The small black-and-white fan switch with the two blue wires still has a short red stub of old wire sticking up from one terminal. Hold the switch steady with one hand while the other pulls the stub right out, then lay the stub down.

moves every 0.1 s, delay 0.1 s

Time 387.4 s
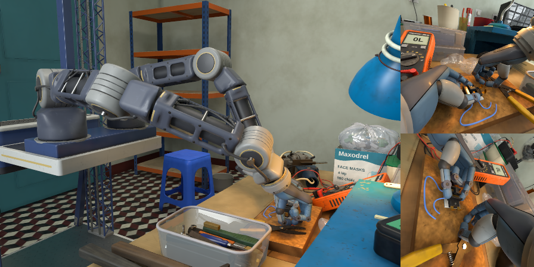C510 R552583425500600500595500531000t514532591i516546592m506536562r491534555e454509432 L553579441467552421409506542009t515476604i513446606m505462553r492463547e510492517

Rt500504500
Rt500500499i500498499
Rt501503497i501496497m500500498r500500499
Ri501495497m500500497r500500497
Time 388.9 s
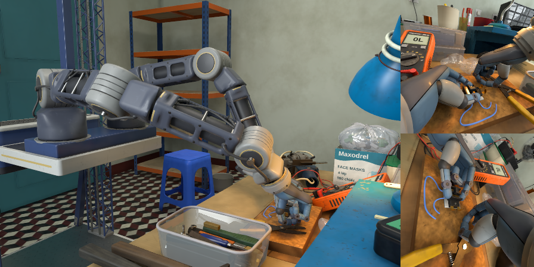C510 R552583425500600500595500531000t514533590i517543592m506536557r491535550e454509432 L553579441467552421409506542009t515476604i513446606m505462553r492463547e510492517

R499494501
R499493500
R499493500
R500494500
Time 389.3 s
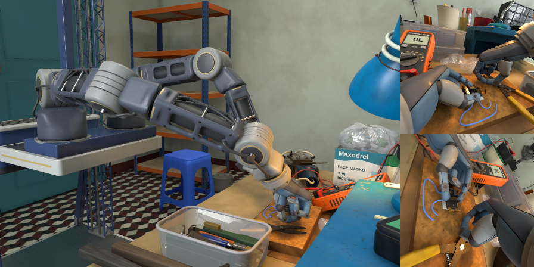C510 R552581425500600500595500531000t514533590i517543592m506536557r491535550e454508432 L553579441467552421409506542009t515476604i513446606m505462553r492463547e510492517

hold
hold
hold
R497496500501503500500e497501496
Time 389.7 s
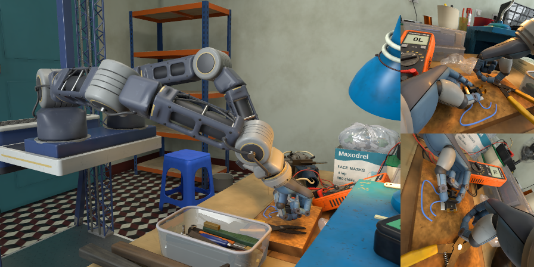C510 R552580425500600500595500531000t514533590i517543592m506536557r491535550e454507432 L553579441467552421409506542009t515476604i513446606m505462553r492463547e510492517

R495492501503506499500e491494493
R491489503504510499500
R487488507505513499500
R482490509507515498500
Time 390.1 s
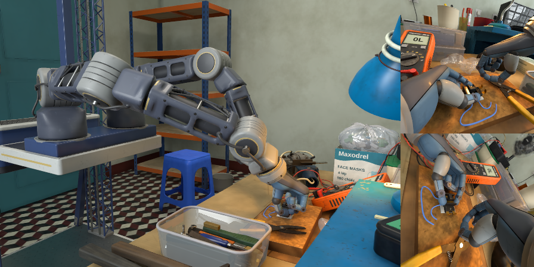C510 R550577426501600504598498520000t514533590i517543592m506536557r491535550e451503430 L553579441467552421409506542009t515476604i513446606m505462553r492463547e510491517

R480492512508517498500
R480494513508518498500
R480496515508517499500
R480499515508517499500 L499500501
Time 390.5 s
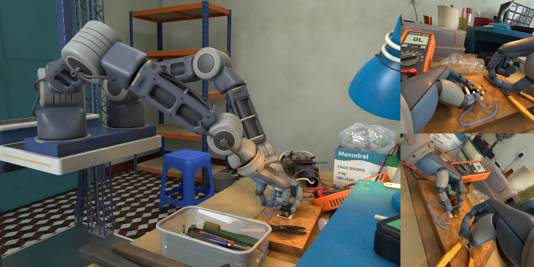C510 R542575431506599514600494495000t514533590i517543592m506536557r491535550e445488428 L553579441467552421409506542009t515476604i513446606m505462553r492463547e510492517

R481500516508518498500 L499498500
R482502516508518498500 L498497499
R482504516507517499500 L497497496
R483506516507517499500 L497498493t502476491i504525489
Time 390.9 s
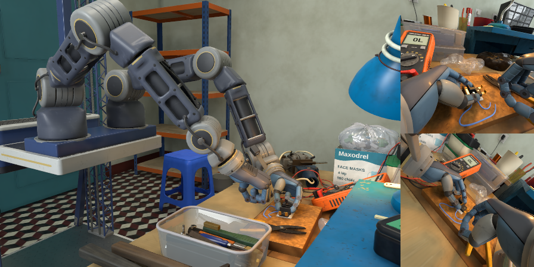C510 R534575438514596524595494469000t514533590i517543592m506536557r491535550e447474436 L553579440467552421409505542009t513476604i513446606m505462553r492463547e510491517

R484507516507517498500 L496499491t501484495i502518494r500500499
R485510515507517498500 L495499491i502517495
R487512513507516499500 L495499491
R490513510506514499500t501501500i500497498 L496500492
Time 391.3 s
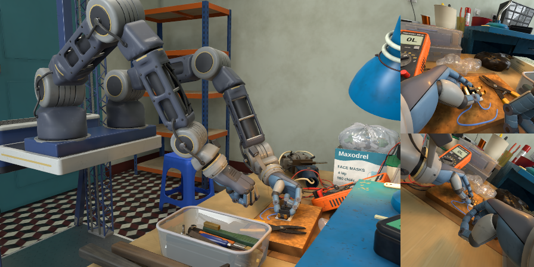C510 R528579445523593529584497446000t514533590i517543592m506536557r491535550e453468445 L551579437467552421409505542010t513476604i512445606m505462552r492463546e509491515

R492513508505512499500 L497500495
R495514506503508500500 L498500498
R497515505501504500500 L499501500
R498512503
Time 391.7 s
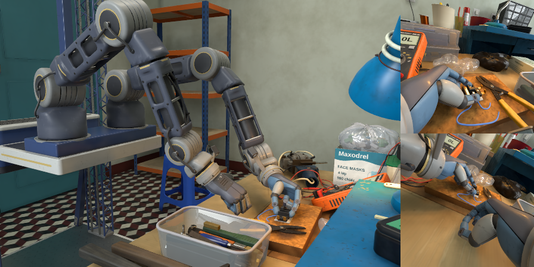C510 R525585448528591531575500433000t515533590i516543592m506536557r491535550e457470448 L550579434467552421409505542010t513476604i512445606m505462552r492463546e508492514

R499507501 Lt501481494i504521492r500500501
R500503500 Lt501478493i504524491
Lt501475491i504526489
R499499501 Lt501473489i502529487
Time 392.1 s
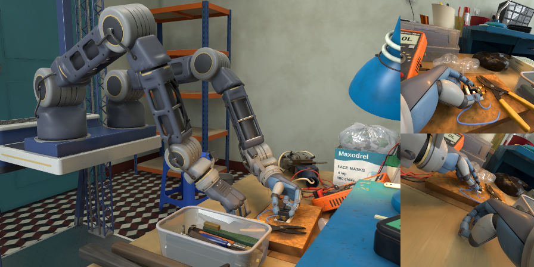C510 R525588448528591531574500433000t515533590i516543592m506536557r491535550e459473447 L550579435467552421409505542009t514475604i518446606m505462552r492463547e508492514

R499499501 Lt502470487i499530485
Lt503469486i503532483
R500499500501500500500t500501500i500498499 Lt503471488i503529486
Rt500501500i500499500 Lt501486496i501514495m500501503r500502503
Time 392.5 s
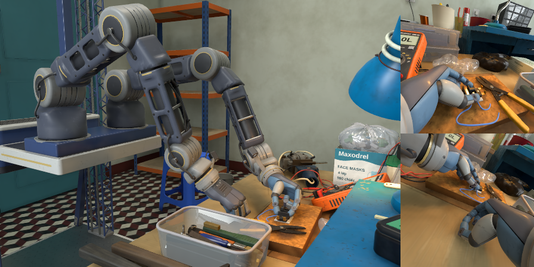C510 R525588448528591531574500433000t515533590i516543592m506536557r491535550e459473447 L550578434467552421409506542008t514475604i514447606m505462552r492463547e508492514

Rt500498500i500502500 L499501501t498510500i499490500m500502505r500501504
Rt500496500i499504500 L499500501t498521500i499478500m500501508r500502506
R499497501t500491500i499510500m500500501r500500501 L499497502t498523499i499476499m500500507
R499493501t499482501i498520500m500500502r500499503 L499490502t499517499i499484499r500501504
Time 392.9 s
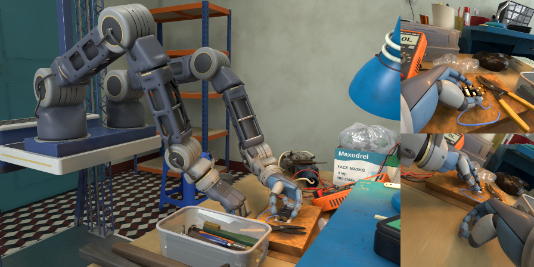C510 R525589448528591532574500433000t515530590i516545592m506536557r491535550e458473447 L550579434467552421409505542026t513487605i513433606m505464559r492465552e508492514

R499487500t498478506i497528506r500499504 L499483506t500506499i500495499
R497479500t498479507m500500504 L497475514t500501500m500500501r500500502
R494472501t499487505i499513505r500500502 L494471525i500501500
R490465502 L491470536
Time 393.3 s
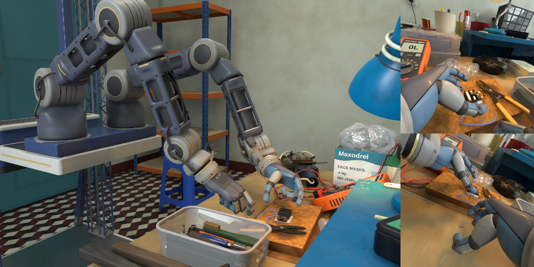C510 R525582448528590532574500433035t513507597i513573598m506536560r492534554e457469448 L549571439467552421409505542042t513498604i513424605m505463562r492466555e507485516

R485462503r500500501 L489472543
R481461504 L489476545t500499500
R480466504 L489481542
R482472504 L491486535
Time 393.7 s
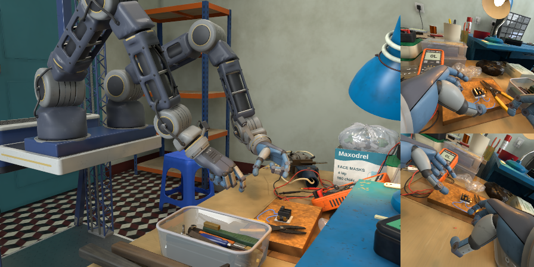C510 R518567449528591532574500433040t513503598i513575599m506536562r492534555e448455451 L545560456467552421409505541041t513497604i513424605m505464562r492466556e506470525

R484479503 L493490527
R489486502 L495494519
R493492501 L497496511
L499497505
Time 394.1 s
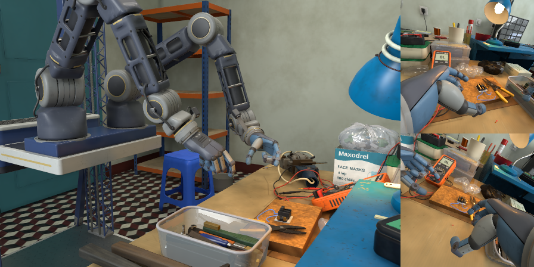C510 R512559450528591532574500433040t513503598i513575599m506536562r492534555e441446454 L542557467467552421409505542040t513497604i513424605m505464562r492466556e504463531

hold
hold
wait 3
L499500499
hold
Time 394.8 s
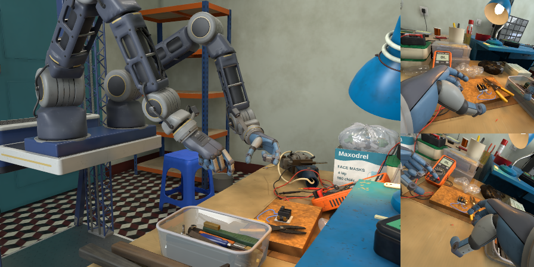C510 R512559450528591532574500433040t513503598i513575599m506536562r492534555e440446454 L542556467467552421409505542040t513497604i513424605m505464562r492466556e504463532

L498499500
hold
hold
hold
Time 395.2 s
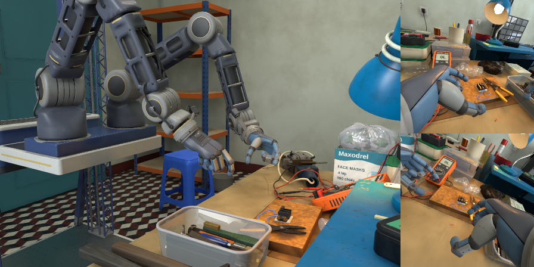C510 R512559450528591532574500433040t513503598i513575599m506536562r492534555e440446454 L542557467467552421409505542040t513497604i513424605m505464562r492466556e504463532

hold
hold
hold
hold
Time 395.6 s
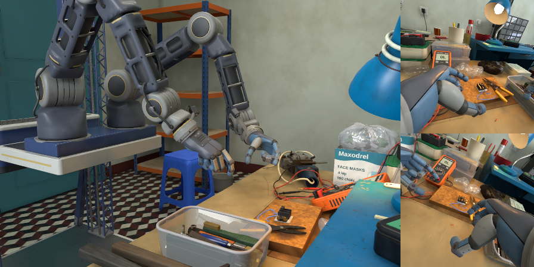C510 R512559450528591532574500433040t513503598i513575599m506536562r492534555e440446454 L542557467467552421409505542040t513497604i513424605m505464562r492466556e504463532

hold
L500499500
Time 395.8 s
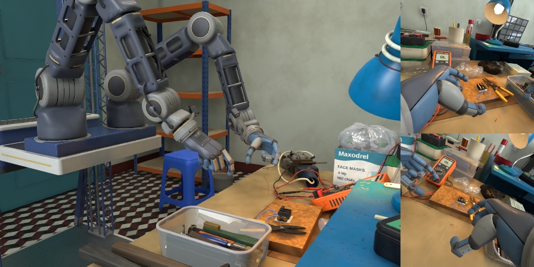C510 R512559450528591532574500433040t513503598i513575599m506536562r492534555e440446454 L542557467467552421409505542040t513497604i513424605m505464562r492466556e504463532

done
